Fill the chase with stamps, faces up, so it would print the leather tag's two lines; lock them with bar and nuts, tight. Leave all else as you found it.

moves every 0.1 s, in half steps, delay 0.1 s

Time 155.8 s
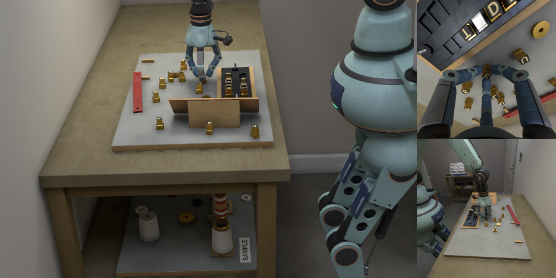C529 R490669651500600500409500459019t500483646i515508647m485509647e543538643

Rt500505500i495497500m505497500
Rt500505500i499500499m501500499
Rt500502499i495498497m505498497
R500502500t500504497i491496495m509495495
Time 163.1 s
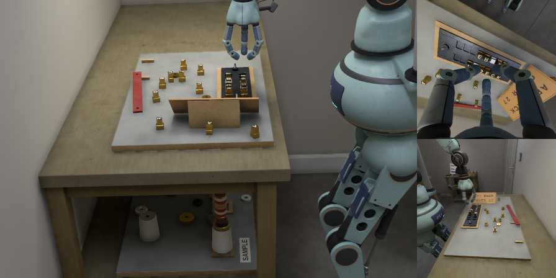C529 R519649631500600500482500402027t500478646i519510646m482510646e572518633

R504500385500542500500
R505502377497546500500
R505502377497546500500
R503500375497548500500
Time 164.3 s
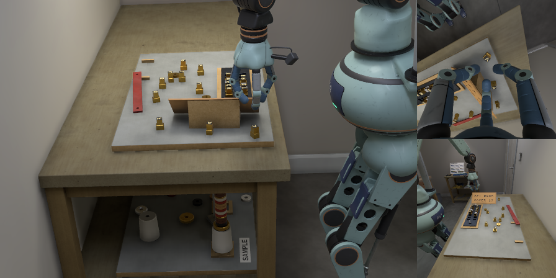C529 R520654569500600501416501446028t500478646i519511647m481511646e565526606

R500550500
R500536500
R500522500
hold
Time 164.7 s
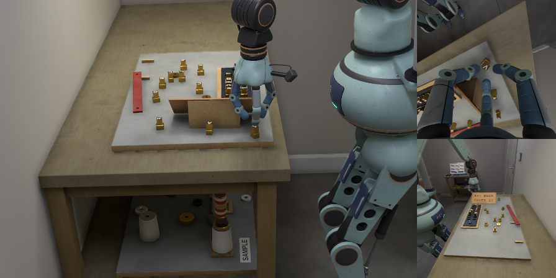C529 R520663569500600500416500446028t500478646i519511647m481511646e560531602

hold
hold
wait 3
R501506502500508500500
R504514502500514500500
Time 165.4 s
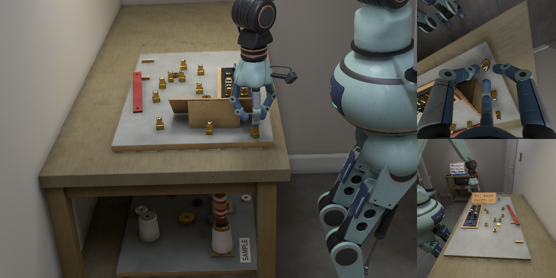C529 R520663569500600500416500446028t500478646i519511647m481511646e559531602

R504520502500514500500
R501522502498510501500
R500520500
R500516500t500504500i495498500m504498500
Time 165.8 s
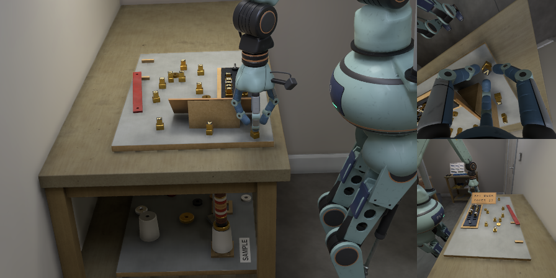C529 R521668569500600500411500454028t500478646i519511647m481511646e557533600

R500508500
R500504500t500504500i495497500m504498500
Rt500505500i495497500m504498500
Ri495497500m504498500
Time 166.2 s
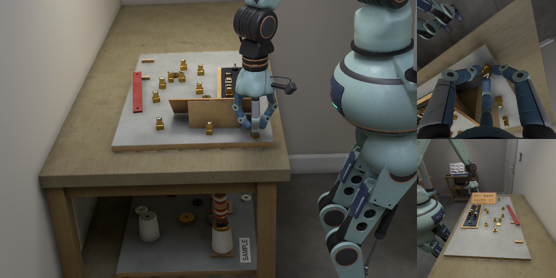C529 R521670569500600500411500454019t500482646i515509647m485509646e557534600

Rt500504500i495497500m504498500
Rt500505500i499500499m500500499
Rm500501499
Rt500502499i494497497m505498498
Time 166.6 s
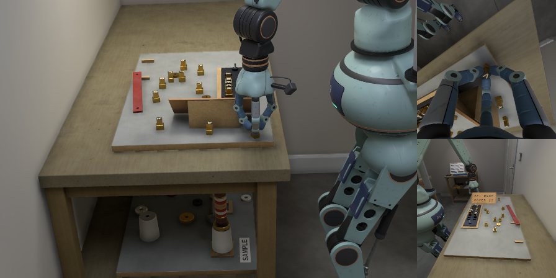C529 R521669569500600500411500454014t500486647i513507648m486508647e557534600

R500498500t500503498i490494496m510495496
R500488500t500502498
R500472500i491496496
R500446500i491498496m507497497
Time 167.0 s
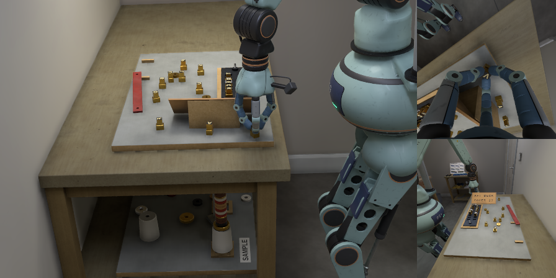C529 R521668569500600500411500454011t500487646i512505647m487507646e558532601

R500426503
R500418510502496499500
R501422523502490499500
R498442548500480500500
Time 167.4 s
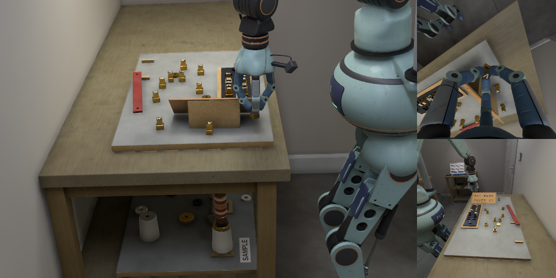C529 R521652570500600500412500452011t500487646i512506647m487506647e567524609

R497466578500470500500
R496486602502460499500
R495496616503452500500
R494502622503450500500
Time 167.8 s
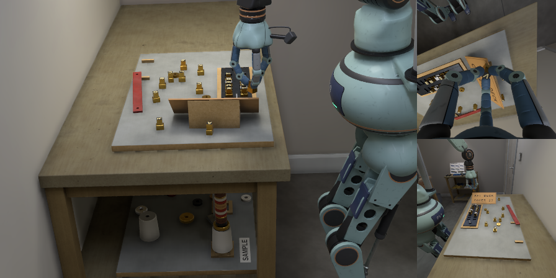C529 R520646588500600500427500432011t500487646i512506647m487506647e572519620

R495502623503450500500i491498496m508498496
R497500625503450500500
R497500625503448500500
R495502623503448500500
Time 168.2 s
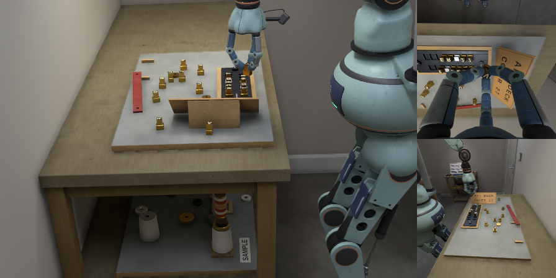C529 R520646612500600499453499412011t500487646i512506647m487507646e574517627

R494508622503450500500
R497520609503456500500
R497536593503464500500
R497550562503474500500
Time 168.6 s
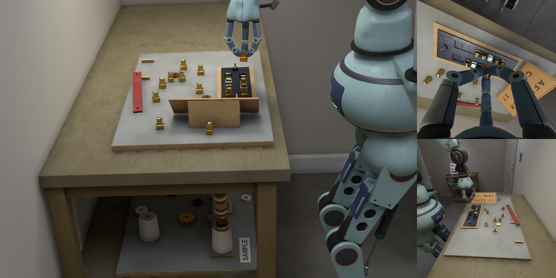C529 R519649639500600499491499400011t500487646i512506647m487507646e572518636

R498560535503486500500
R499560514503494500500
R500554503
R500538500
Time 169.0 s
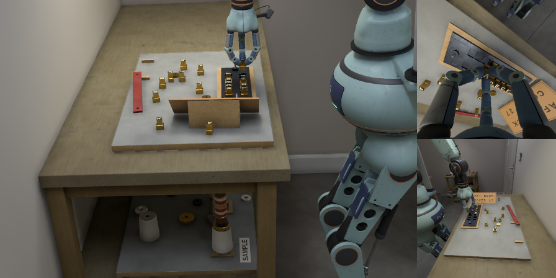C529 R519659646500600500501500400011t500487646i512506647m487507646e563522639

R500524500
hold
Ri491499496m508499497
hold
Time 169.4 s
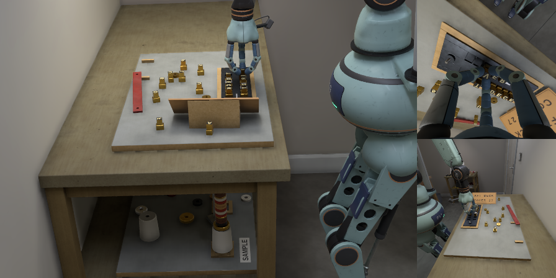C529 R519665646500600500501500400011t500487646i512506647m487507646e558525640

R500500500
hold
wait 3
R500502500m509498497
R500504500500498500500
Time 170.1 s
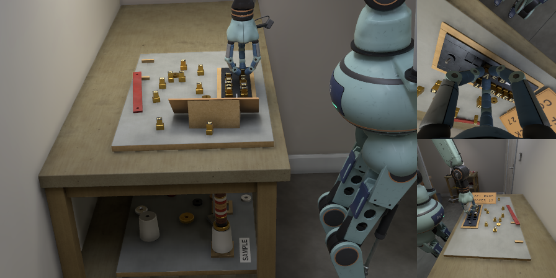C529 R519665646500600500501500400012t500487646i512506647m487507647e558525640

R500504500
hold
R500502500t500502499
hold
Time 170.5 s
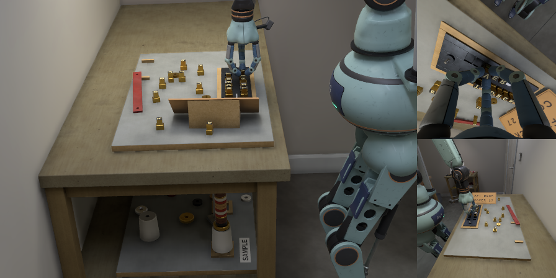C529 R519666646500600500502500400012t500487646i512506647m486507647e557526640

hold
hold
R502502499
R502504499
R500506500
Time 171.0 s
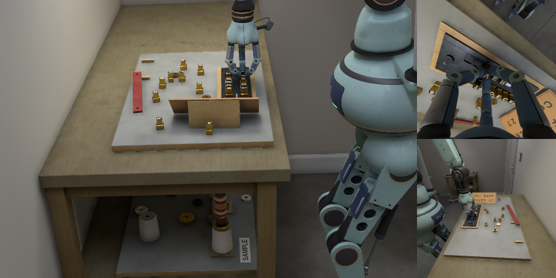C529 R519667646500600500502500400012t500487646i512506647m486507647e557526640

R500506500
R500506500
R500504500
hold
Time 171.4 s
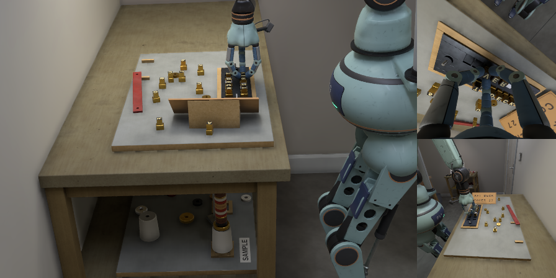C529 R519668646500600500502500400011t500487646i512506647m487507647e556527640

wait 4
Rt500501499i496499498m505499498
Rt500501500i499500500m501500500
Rt500498500i502501500m498501500
Rt500496500i503502500m496502500
Rt500496500
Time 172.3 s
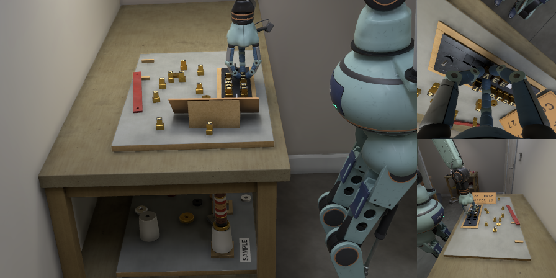C529 R519668646500600500502500400015t500486646i514507647m485508647e556527640

Ri502502500
Ri502502500m500501500
Rt500499501
Rt500498501
R500496500
Rt500499500
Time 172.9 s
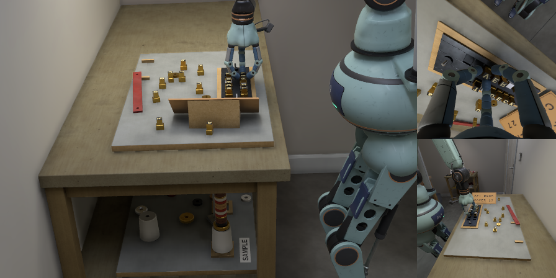C529 R519668646500600500502500400021t500482647i516510647m483510647e556527640

hold
hold
R500496500
R500490500
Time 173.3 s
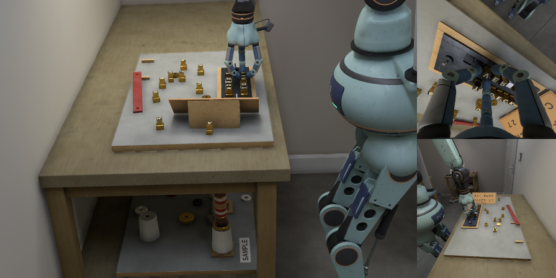C529 R519667646500600500502500400022t500481647i516510647m483510647e556526640

R500480500
R499476498
R492478496500498500500
R478486492500496500500t500497500i503501500m498501500
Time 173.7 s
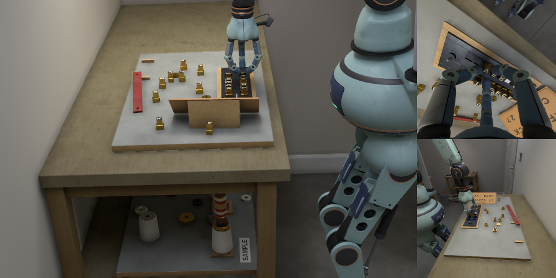C529 R518663645500600500502500400022t500481647i516510647m483510647e560524639

R452494483500494500500
R425498472500490500500t500497500
R403500464500488500500
R392500460500486500500
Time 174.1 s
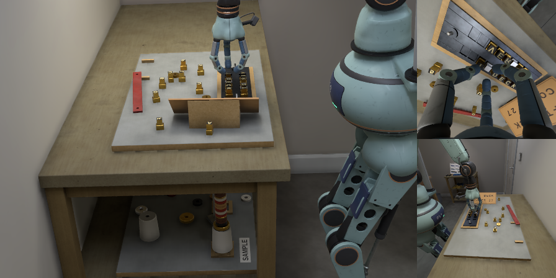C529 R503662640500600500509500400027t500478647i519511647m482511647e553528636

R386500459498486501500
R385500458498486501500
R385500458498484501500
R389502460500484503500
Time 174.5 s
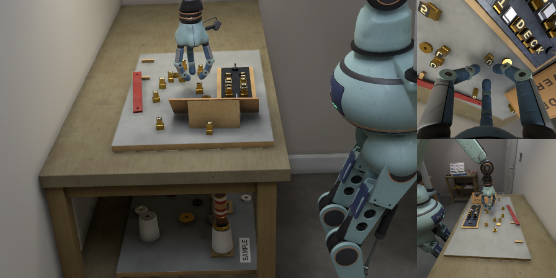C529 R478662631501600500520500402028t500478647i519511647m481511647e541539632

R400504464500488503500
R414504468500490503500
R442506480498492501500
R468508490
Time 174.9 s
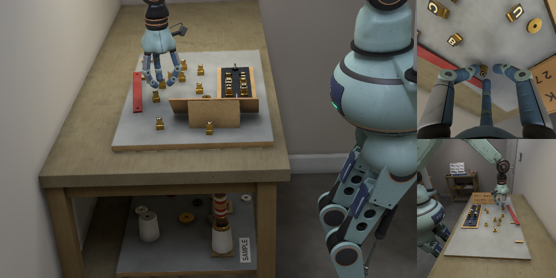C529 R460663625501600500528500404028t500478647i519511647m481511647e531551629

R486506496
R496502498501500502500
hold
hold
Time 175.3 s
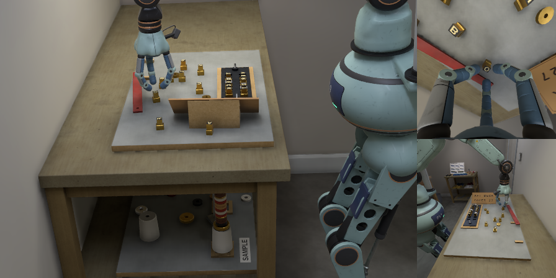C529 R458663624500600500528500404028t500478647i519511647m481511647e530552629

hold
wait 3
R499506498
R499512498500502500500
R499520498
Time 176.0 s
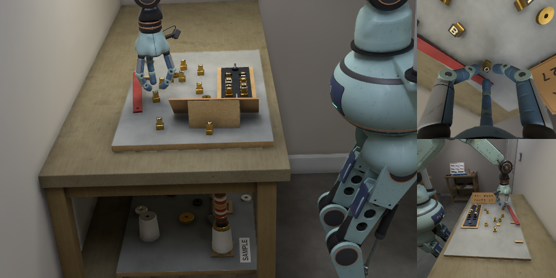C529 R458664624500600500528500404028t500478647i519511647m481511647e529553628

R498524501500502500500
R498520501
R500514500t500505500i494497500m505497500
R502510499
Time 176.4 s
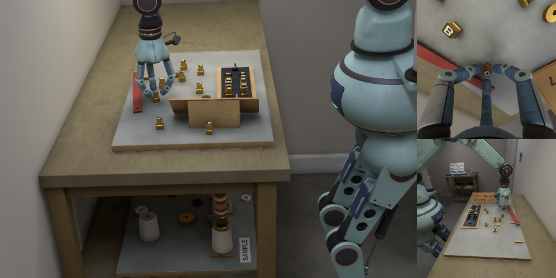C529 R458668624500600500527500404028t500478647i519511647m481511647e528555628

Rt500505500m506497499
R500502500t500505500i494497499m506497499
Rt500505500i494497499m505497499
Rt500505500i499499499m501500500
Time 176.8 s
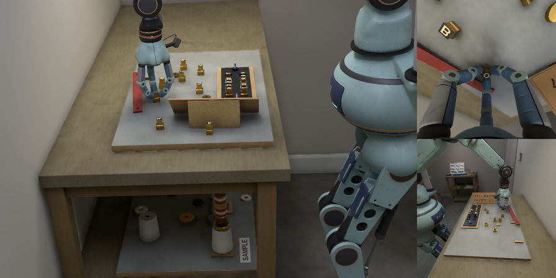C529 R458670624500600500527500404015t500485647i514507647m487508647e528556628

Ri499500499
Rt500503498i493497497m506497497
Rt500504497i490495495m509495495
R500500500i491495496
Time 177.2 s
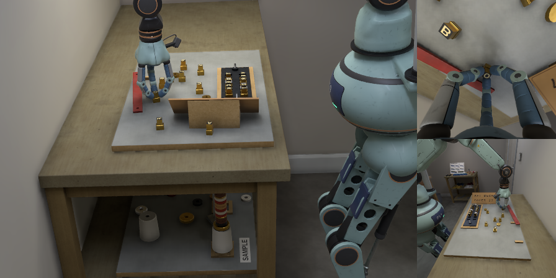C529 R458670624500600500527500404013t500487647i513507647m487508647e528556628

R500490500i492496496
R500478500
R500460500i492497497m508497497
R503450500
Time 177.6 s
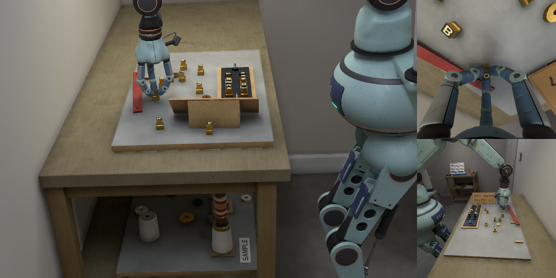C529 R458666624500600500527500404012t500487646i513506647m487507647e529553628

R509456505500502500500
R525472511500504500500
R550488523500508500500
R575496534500510500500
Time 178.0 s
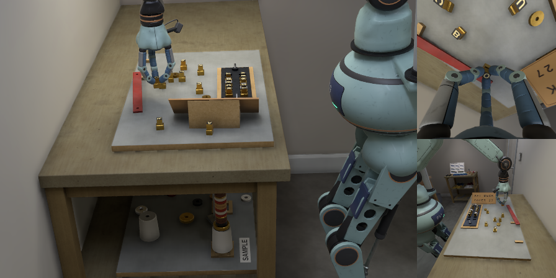C529 R462659625500600500525500403012t500487646i513506647m487507647e535546630

R595498543499514498500i491498496m509497496
R608500549499516498500
R613500552500516500500
R616500552502516499500
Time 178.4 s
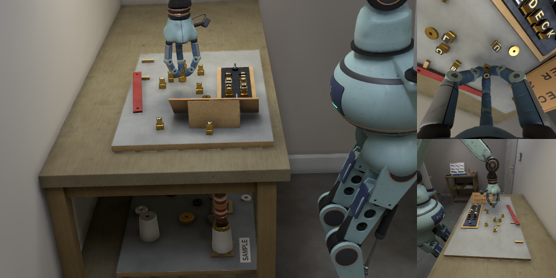C529 R483659635499600500515500401012t500487646i512507647m487507647e547533635

R616500552500516497500
R612500550500516497500
R601500546502516499500
R587502539502514499500
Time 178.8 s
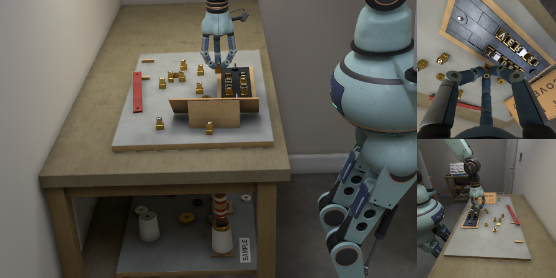C529 R508658646499600500502500400012t500487646i512507647m487507647e560524639

R559510527500508497500
R533518514500504497500
R514524507
R501526502
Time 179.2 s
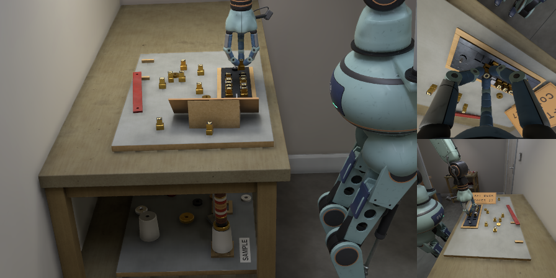C529 R519661651500600500497500400012t500487646i512507647m487507647e562523641

R500520500
R500512500
R500506500
hold
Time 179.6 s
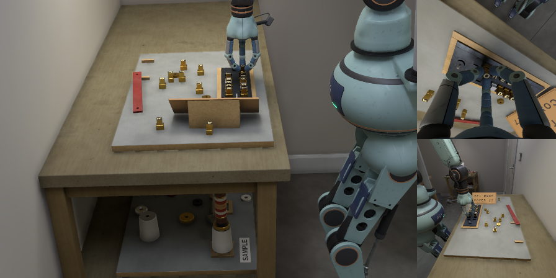C529 R519665651500600500497500400012t500487646i512507647m487507647e558525642

hold
Rt500503499m509498496
hold
hold
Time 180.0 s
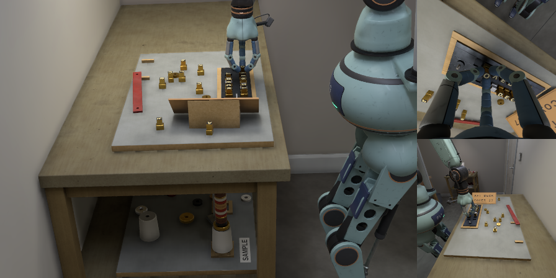C529 R519665651500600500497500400012t500487646i512507647m487507647e558525642

hold
hold
R502500499500502500500
R502502499
hold
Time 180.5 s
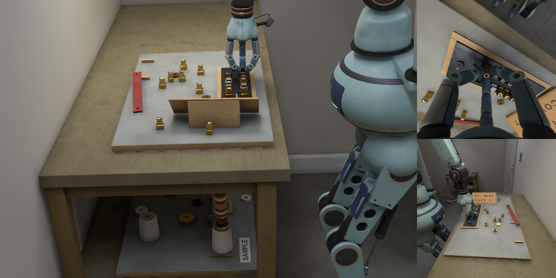C529 R519665651500600500496500400012t500487646i512507647m487507647e558525642

R500502500
hold
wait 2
R500504500
R500506500
